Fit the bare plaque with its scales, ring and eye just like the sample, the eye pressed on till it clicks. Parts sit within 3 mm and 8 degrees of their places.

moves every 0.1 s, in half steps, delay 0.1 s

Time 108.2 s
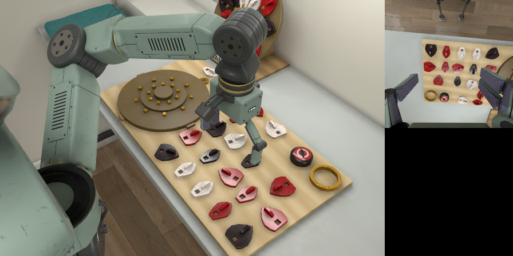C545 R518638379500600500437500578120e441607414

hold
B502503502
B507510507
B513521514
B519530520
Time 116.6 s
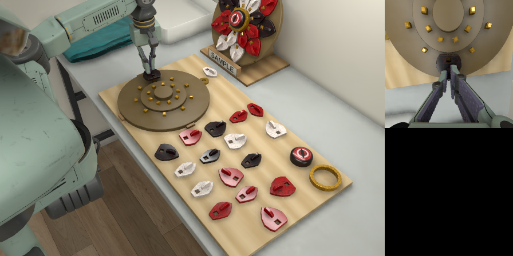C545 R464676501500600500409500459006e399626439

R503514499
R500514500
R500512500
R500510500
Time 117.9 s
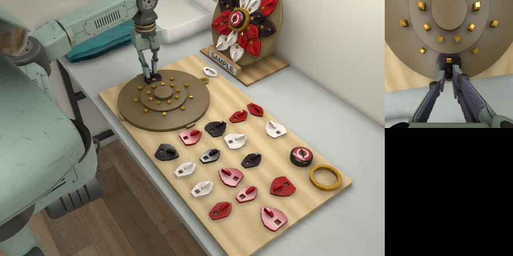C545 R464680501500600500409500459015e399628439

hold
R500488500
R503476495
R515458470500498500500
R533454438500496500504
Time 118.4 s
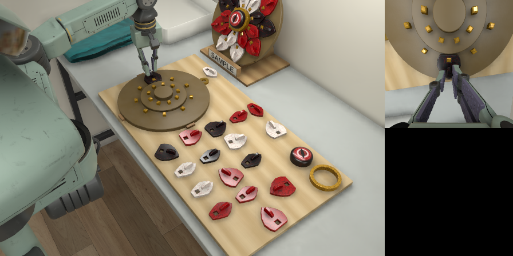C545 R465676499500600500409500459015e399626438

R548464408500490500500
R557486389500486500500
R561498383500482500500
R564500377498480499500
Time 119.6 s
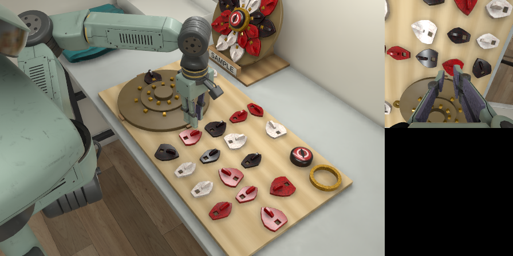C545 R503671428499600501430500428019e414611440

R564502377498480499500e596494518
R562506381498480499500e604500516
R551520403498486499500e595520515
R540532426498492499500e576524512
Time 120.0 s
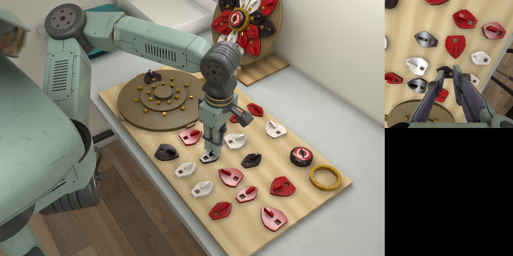C545 R516673405499600501440500420019e435612444

R524532458e544518507
R510522483e516510504
R501510498
R499504502
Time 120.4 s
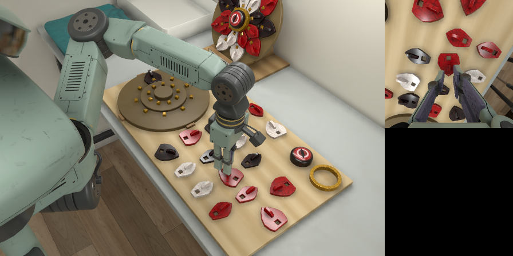C545 R519678399499600500442500419019e441614445

hold
hold
hold
R500512500
R500524500
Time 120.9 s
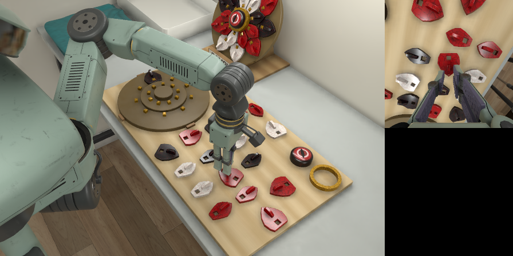C545 R519679400500600500442500419019e441615445

R501524498
R502518501498500499487
R500512500
R500506500
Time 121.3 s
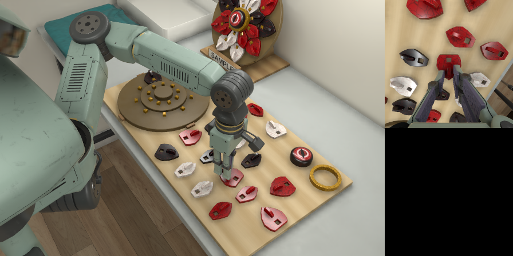C545 R519683400500600499442499419015e441617446

hold
hold
hold
R500490500
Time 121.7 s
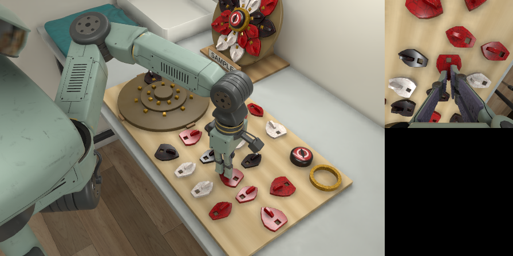C545 R519683399500600499442499419006e441617446

R497476505500500500497
R483452522
R464436546500498500500
R444444574500496500500
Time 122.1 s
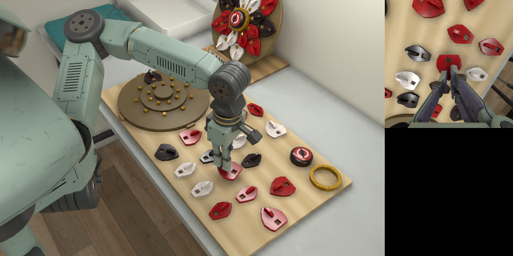C545 R515674404500600500442500419006e434614445

R428468593500494500500
R420488604502494501500
R418496607502494501500
R418500607502494501500
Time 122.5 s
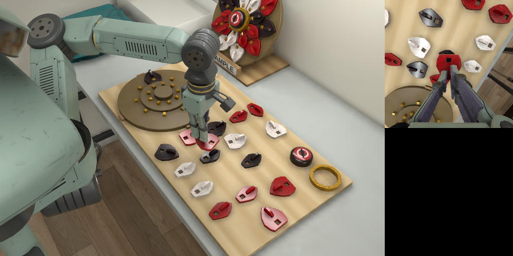C545 R500670424501600500445500416006e411618441

R419502606499494502500
R419502606499494502500
R420500606502494501500
R418500607502492501500
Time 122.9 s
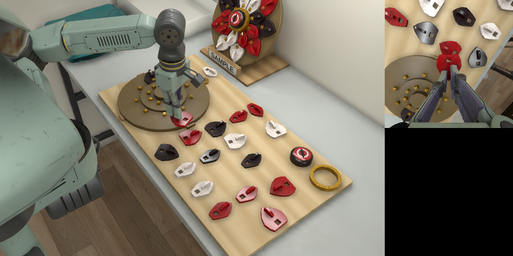C545 R483670445501600499449500414006e394623435

R418502607502492501500e449488464
R420502606502494501500e457480466
R420500606502494501500e470490476
R420500606502494501500
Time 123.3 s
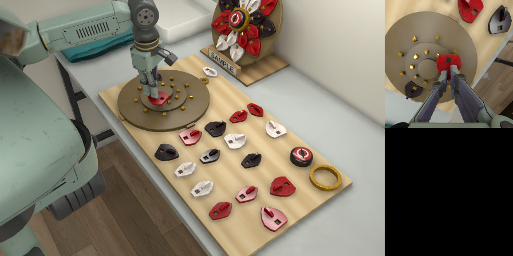C545 R466670467501600499453500412006e385622429

R421504605502494501500
R434518587502496501500
R450532566502496501500
R473532540
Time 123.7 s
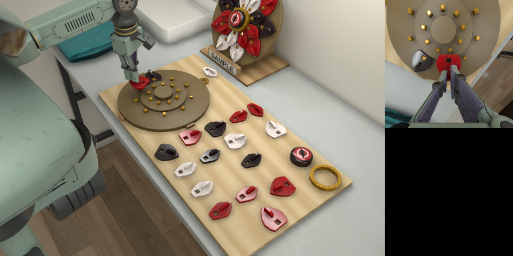C545 R451673485500600499456499410006e383625428

R490522517
R501510503
hold
hold
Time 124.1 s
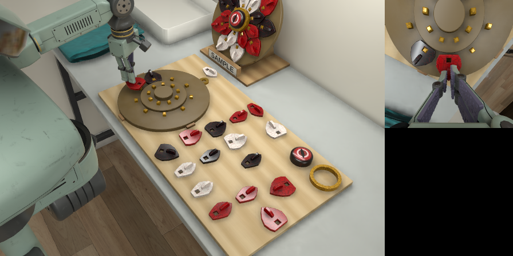C545 R450676487500600500457500410006e383627428

hold
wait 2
R500508500
R500516500
R500520500
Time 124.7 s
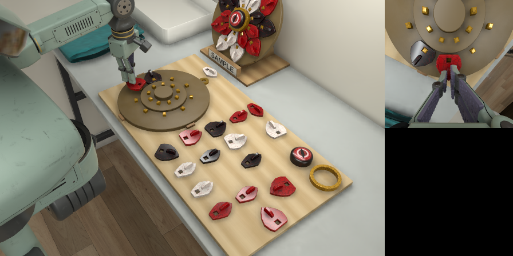C545 R450678487500600500457500410006e382628428

R500516500
R500510500
hold
hold
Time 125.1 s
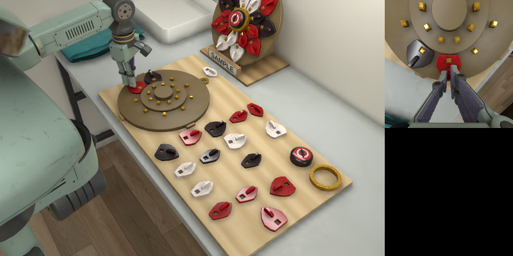C545 R450680487500600500457500410006e382629428

hold
R500500500500500500509
hold
hold
hold
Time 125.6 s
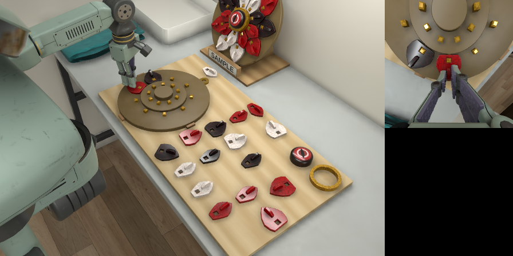C545 R450680487500600500457500410015e382629428

hold
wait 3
R500490500
R506476497
R531460486500502500500
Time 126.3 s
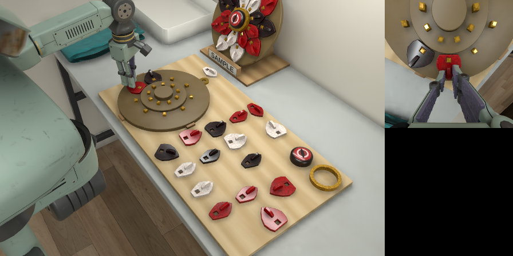C545 R450678487500600500457500410015e382628428

R564452472500506500504
R596466458500512500500
R612486449500518500500
R624500444500522500500
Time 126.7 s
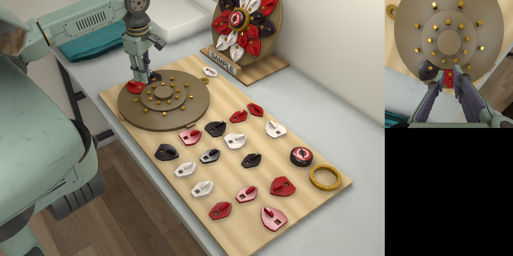C545 R468671479500600500450500414019e391623433

R621502445500524500500
R624500444500526500500
R624500444498526499500
R621500445498524499500
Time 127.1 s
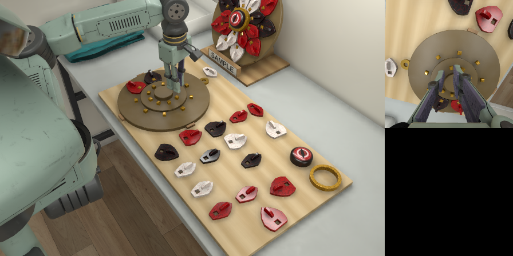C545 R493671468499600500435500424019e408622441

R621500445498524499500
R620500447501524498500
R621500445501524498500
R624500444501526498500
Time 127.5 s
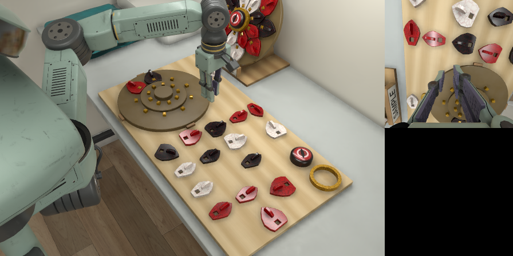C545 R519671457499600500423499436019e430621446

R624500444501526498500
R620502447501524498500
R620504447501522498500
R599520456500516500500
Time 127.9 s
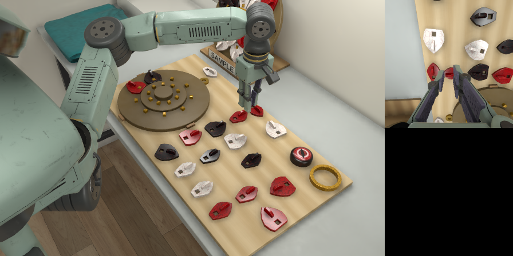C545 R544672446499600500413499450019e455621445

R576532468499510497500
R541534484499504497500
R515522495501502498500
R500510500
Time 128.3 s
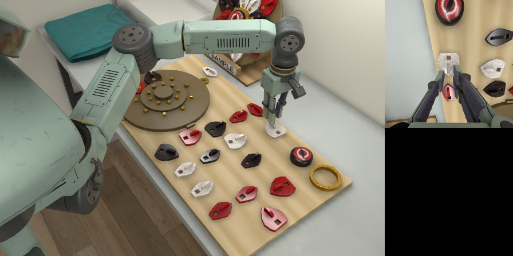C545 R555677442500600500411500455019e465624443

hold
R499502502
hold
hold
hold
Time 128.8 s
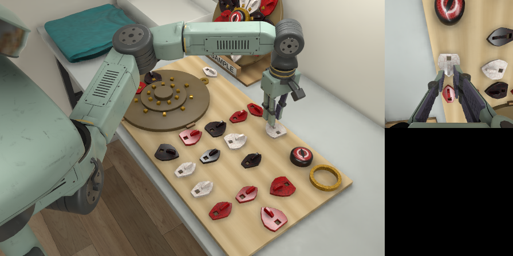C545 R555678442500600500411500455019e465624443

R500512500
R500522500
R500526500
R500518500500498500487
R500512500
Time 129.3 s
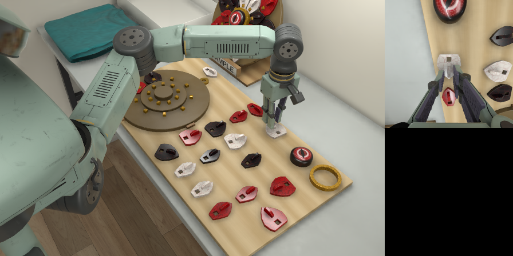C545 R555682442500600500411500455019e465626444

R500506500
hold
hold
hold
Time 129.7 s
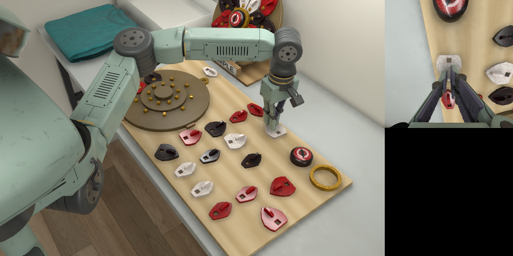C545 R555683442500600500411500454006e465627444

R500490500500500500497
R496476500
R474450506500498500500
R445436515500492500500
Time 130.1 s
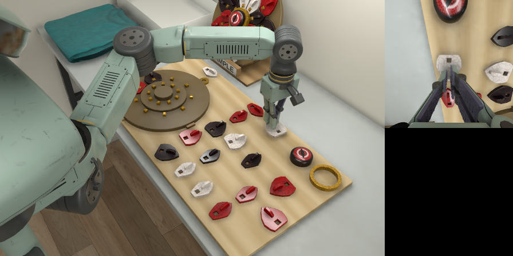C545 R554680442500600500411500454006e463624444

R410444524500478500500
R387468528498464499500
R375488532497454501500
R370496534499450502500
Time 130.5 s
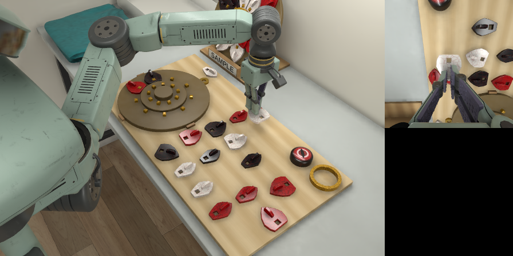C545 R535670446501600500421501439006e441619446

R373500533499448502500
R373500533499448502500e375502486
R370500534499448502500
R374502531499448502500
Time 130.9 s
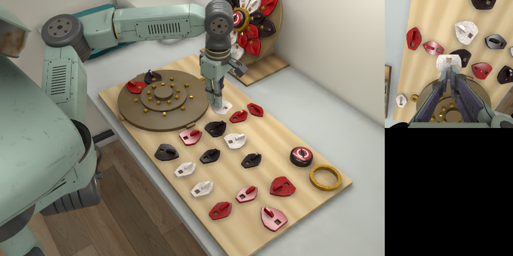C545 R508670453501600500448501414006e415618443

R374502531499448502500
R371502532499448502500
R370500534499448502500
R373500533500448500500
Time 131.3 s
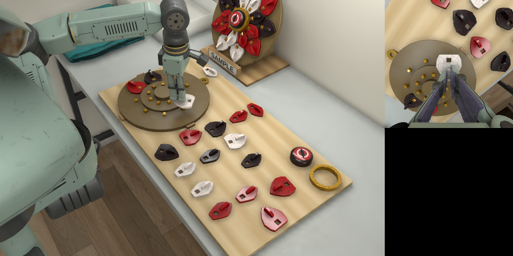C545 R482670459500600500483500401006e393618433

R374500531500450500500
R379504530499454502500
R395518527499464502500
R418530522499476502500
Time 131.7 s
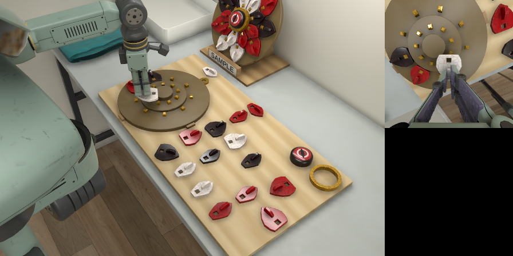C545 R456671465500600500518500402006e376620420

R455530511
R481522505
R500512500500500500500
R502504501
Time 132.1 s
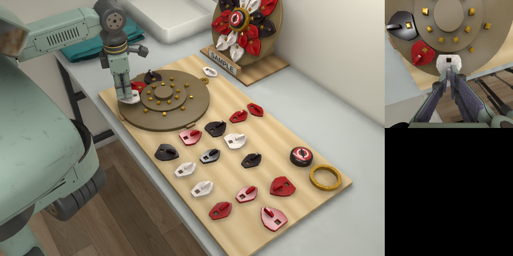C545 R448676467500600500524500403006e373622417

hold
R500498500
hold
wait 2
R500508500
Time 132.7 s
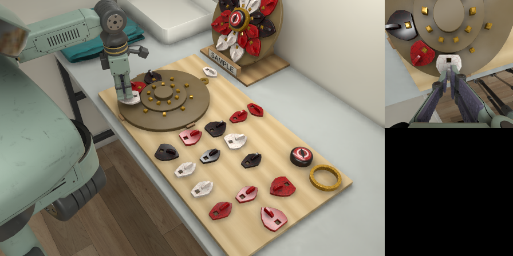C545 R448676467500600500525500403006e373622417

R500516500
R500520500
R500518500
hold
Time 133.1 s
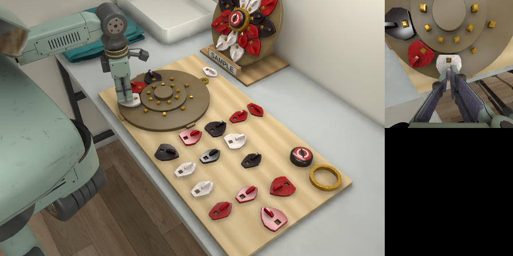C545 R448680467500600500525500403006e372624418

hold
R500500500
hold
R500500500500500500509
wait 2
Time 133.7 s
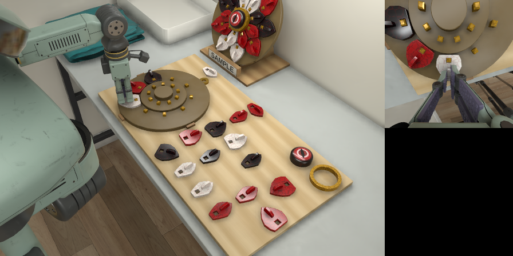C545 R448680467500600500525500403008e372624418

hold
hold
hold
R500490500
R506476497
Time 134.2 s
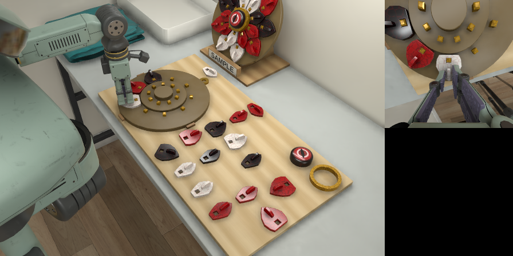C545 R448679467500600500525500403015e372624417

R534460485
R568452470500500500504
R600466454500498500500
R618486443499496502500
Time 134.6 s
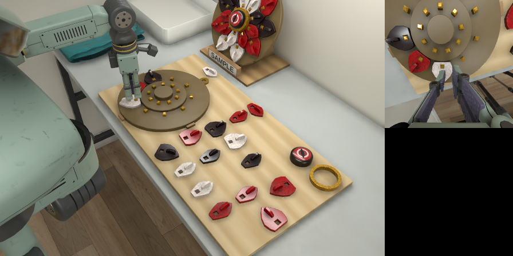C545 R460671462500600500525500403018e379618422

R627500439500494500500
R632502440500494500500
R629500440
R630500439500496500500
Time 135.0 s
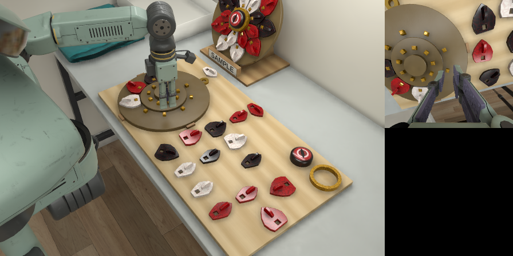C545 R487671450499600500528500404019e399612434

R627500439499494497500
R629500440499494497500e622516545
R627502444499494497500e626526538
R626506441e631516525
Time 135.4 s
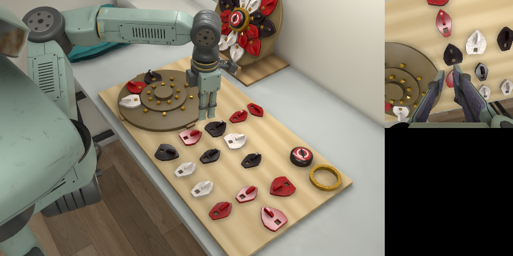C545 R514671437500600500532500405019e424613443

R604520451501496498500
R579530462
R546534480
R517524494
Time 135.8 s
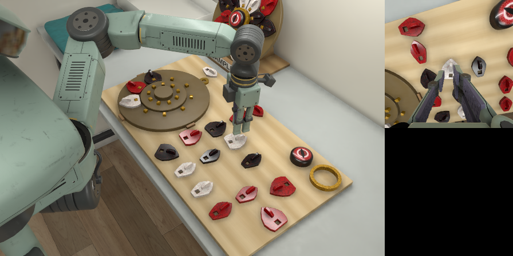C545 R531676429499600500534500406019e442614445

R502512501
hold
hold
hold
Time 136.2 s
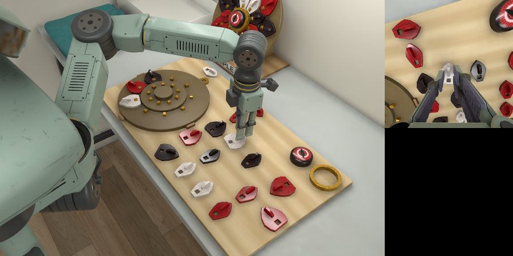C545 R532678429500600500534500406019e442615445

hold
R500512500
R500524500
R500526500
R500518500500500500487
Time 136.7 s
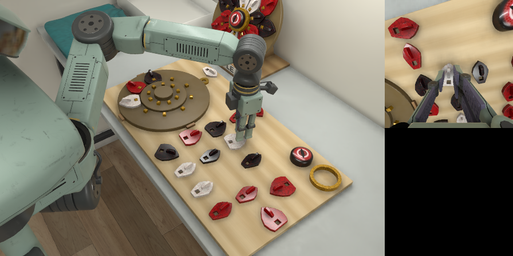C545 R532681429500600500534500406019e442617445

R500510500
R500506500
hold
R499502502
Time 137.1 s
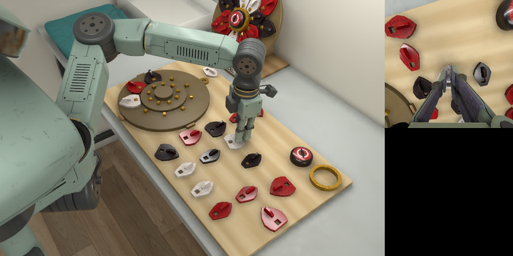C545 R532683429500600500534500406007e443617446

hold
R500502500500500500497
R500502500
hold
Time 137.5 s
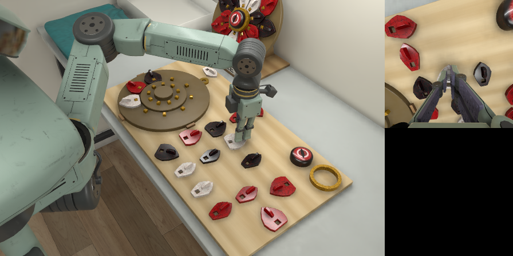C545 R532683429500600500534500406006e443617446

hold
hold
R500494500
R497484501
R491464504500502500500
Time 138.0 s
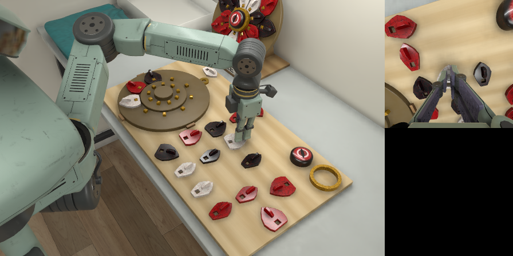C545 R531682429500600500534500406006e442617446

R478448506500508500500
R458446513500528500500
R438458520500550500500
R426476524500570500500
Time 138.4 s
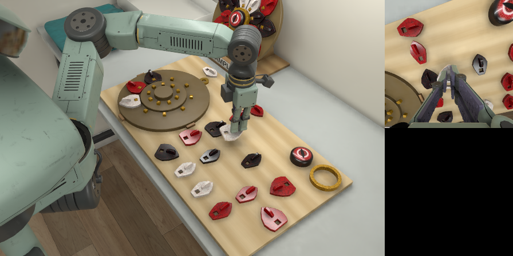C545 R525673431500600500521500402006e434614445

R422486524499582502500
R420494523499588502500
R419498525499592502500
R418500527500592500500
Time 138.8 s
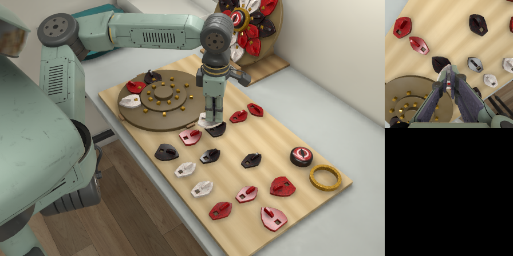C545 R509670436500600500463500407006e417620444

R421500526502590501500e425522482
R419502525501590503500e424508475
R419500525499592502500e422494467
R422500524499590502500e421498464
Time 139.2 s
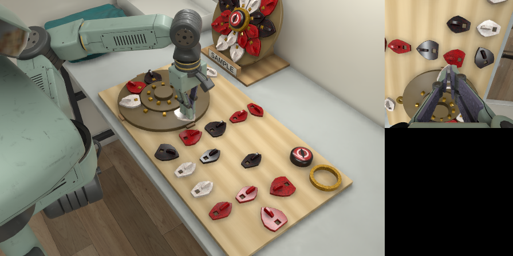C545 R492670441500600500415500447006e401623439

R419500525500592500500e425492457
R420500523500590500500e430502457
R419500525500592500500e435496453
R422504524501586503500e438502455
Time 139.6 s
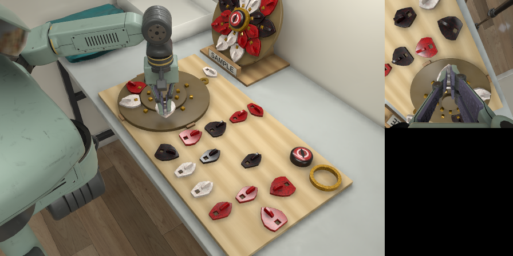C545 R475670446501600500400501509006e385623429

R424510523501580503500e447516460
R439520518500560500500
R458530513500534500500
R475528507
